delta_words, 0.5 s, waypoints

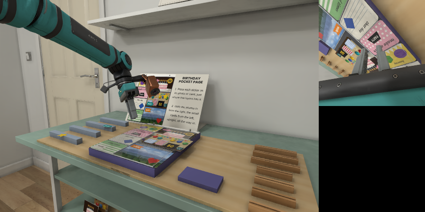R -103 181 737, 28 92 -29, -37 38 85, 21. Camera 288, 0 19 98, 100 0 0

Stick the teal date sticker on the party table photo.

R left 64 down 16 away 38 tipaway 32 cw 20 tipleft 2
